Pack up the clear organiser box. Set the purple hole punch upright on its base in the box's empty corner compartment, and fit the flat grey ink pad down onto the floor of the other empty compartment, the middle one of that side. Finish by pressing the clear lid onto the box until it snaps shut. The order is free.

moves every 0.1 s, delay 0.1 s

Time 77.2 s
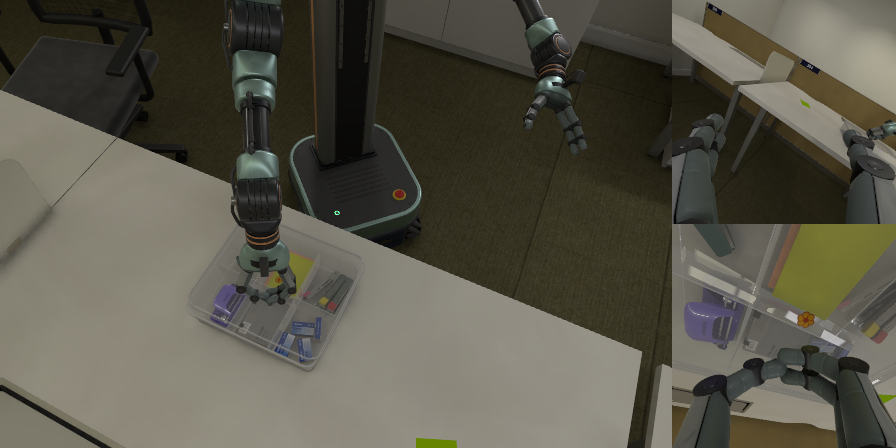C558 R469732350500593463600503508000t500494629i512502629m488503630e465651446 L623714440486514402410457507126t500575645i512426647m488426647e603670563

R502500500499500500500i500501501
R501500501
hold
hold
R499501502
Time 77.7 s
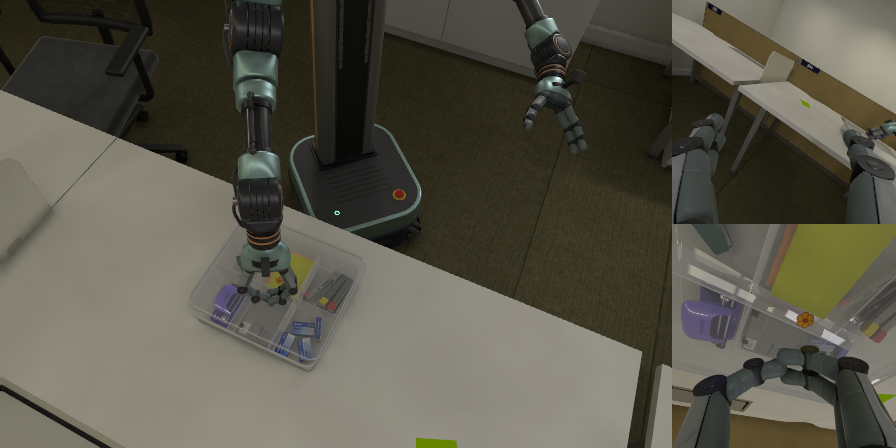C558 R470732350500593462600503508000t500494629i512502629m488503630e465651447 L623714440486514402410457507126t500575645i512426647m488426647e603670563

R497501503
R495501504
R495501504
hold
R498501503
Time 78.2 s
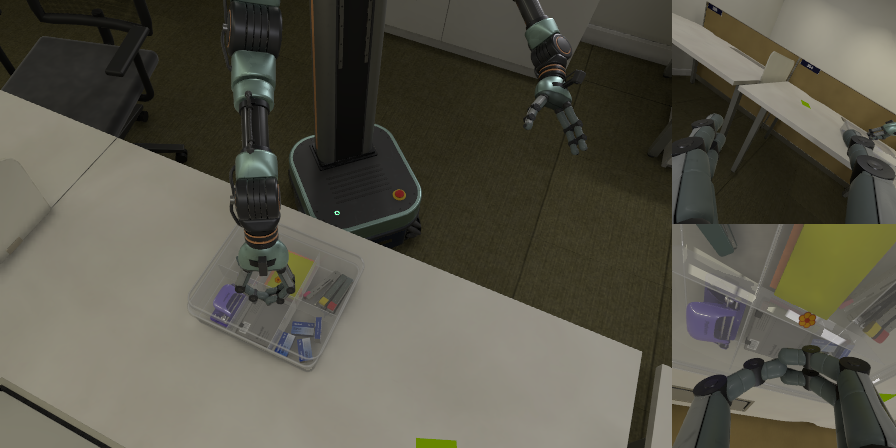C558 R469732350500592462600503508000t500494629i512503630m488503630e464652448 L623714440486514402410457507126t500575645i512426647m488426647e603670563

hold
hold
R499503502
R499504502
R498504501
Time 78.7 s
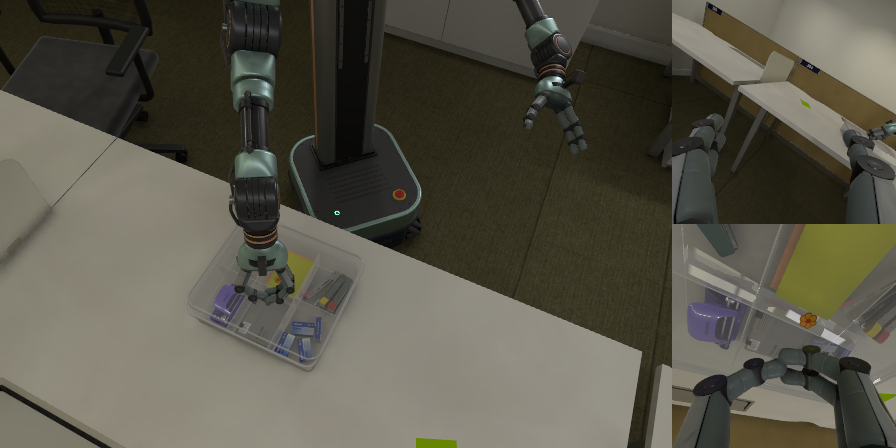C558 R469732350500592462600503508000t500494629i512503629m488503630e464652448 L623714440485514402410457507126t500575645i512426647m488426647e603670563

R497503500
R496503497
R494503494
R494503492m500499499
R494503493
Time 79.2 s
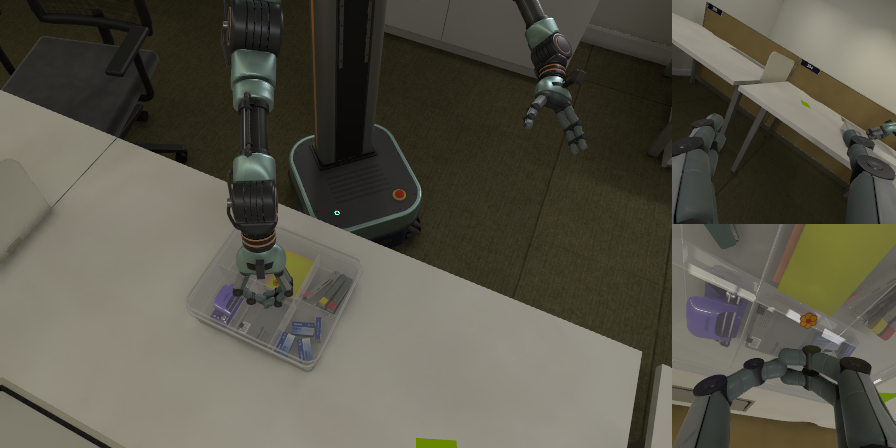C558 R467732348500593462600503508000t500494629i512503628m488503630e465647443 L623714440485514402410457507126t500575645i512426647m488426647e603670563

R495503495
R496503498
hold
hold
hold
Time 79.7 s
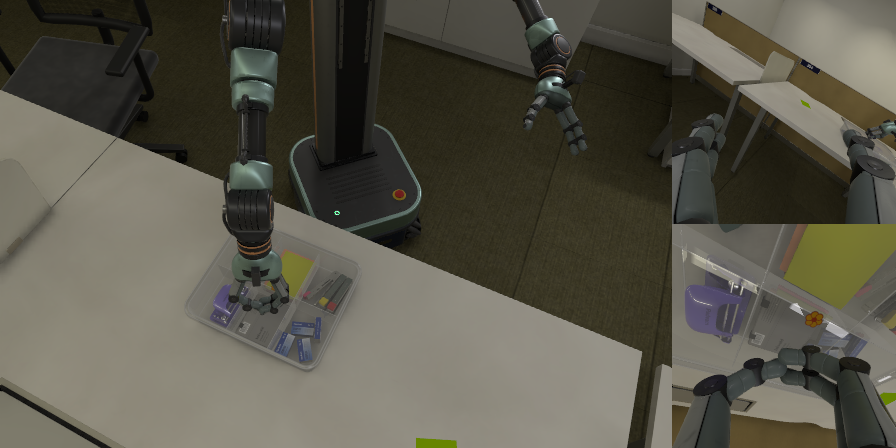C558 R466733346500593462600503508000t500494629i512503629m488503630e467640437 L623714440486514402410457507126t500575645i512426647m488426647e603670563

R501498504
R503495507
R504493510
R505493513
R507497517
R508502518
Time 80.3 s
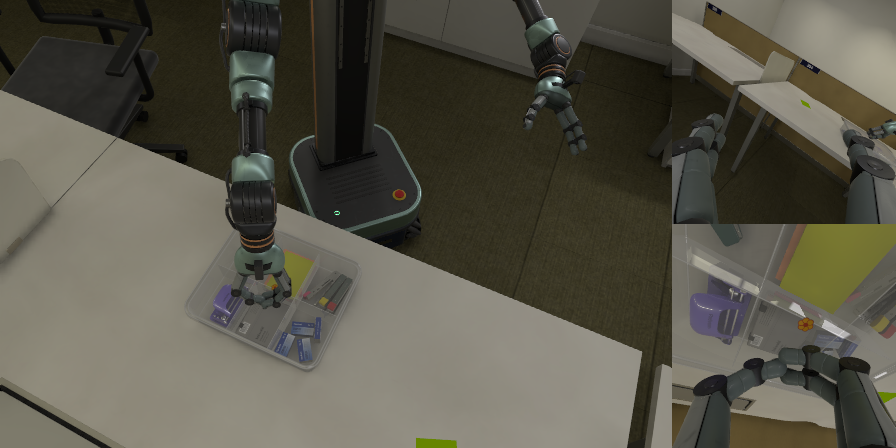C558 R467731349500593462600503508000t500494629i512503630m488503630e464650446 L623714440486514402410457507126t500575645i512426647m488426647e603670563

R507506515
R504508509
R502509504
R500511503
R499513503
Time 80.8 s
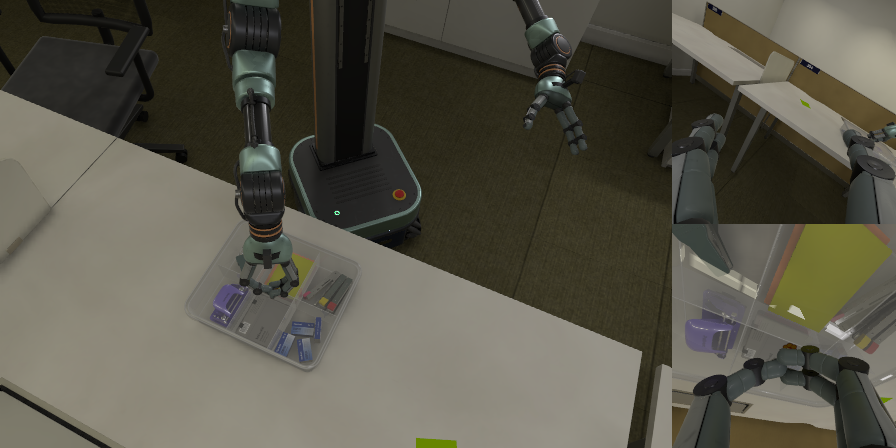C558 R471733354500592461600503508000t500494629i512501628m488503630e463656452 L623714440486514402410457507126t500575645i512426647m488426647e603670563

R499516503t500501500
R499518503
R498520504
R498521504
R498522504
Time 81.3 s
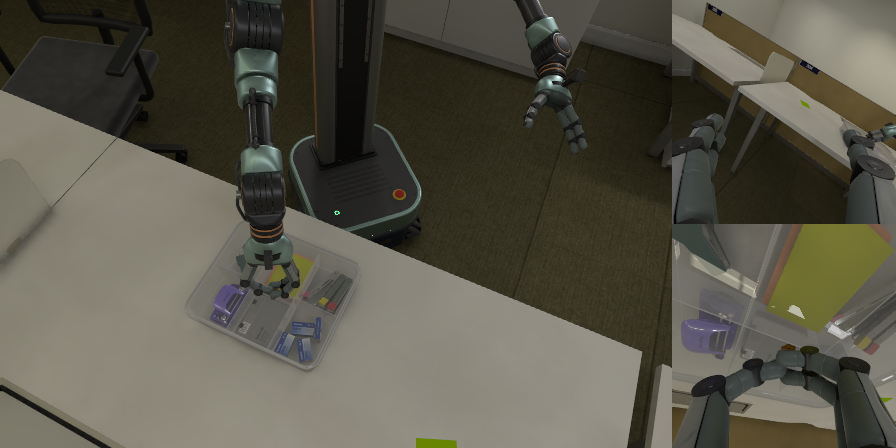C558 R471734354500592461600503508000t500494627i512501626m488503630e464654450 L623713441485514402410457507126t500575645i512426647m488426647e603670563

R498522504
hold
Rt500500502i500502505
hold
hold
R498513504t500499504i500505507m500502502
